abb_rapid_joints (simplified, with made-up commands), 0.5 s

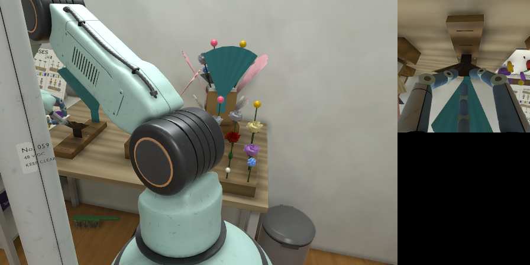R joints -20 50 74 -55 54 43, 645 75 93, 34 -54 -77, 93 28 22, 26, tips 0 -21 146, 18 11 147, -18 10 147. Torso joints 273. Base. Camera -376 212 570, 71 -51 -47, -55 -83 7
MoveAbsJ [-19.8,50.0,73.6,-54.8,53.6,43.2], v10, fine, tool0;
g_MoveTo 25.8;
Set_thumb [0.0,-20.9,146.4];
Set_index [18.3,10.7,146.7];
Set_middle [-17.9,10.4,146.7];
Set_torso [273.3];
Set_base [0.0,0.0,0.0];

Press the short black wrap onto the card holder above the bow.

MoveAbsJ [-19.2,51.1,72.9,-55.2,52.8,43.2], v10, fine, tool0;
g_MoveTo 26.3;
Set_thumb [0.0,-21.1,146.4];
Set_index [18.6,10.8,146.6];
Set_middle [-18.1,10.6,146.8];
Set_base [0.3,0.0,0.0];
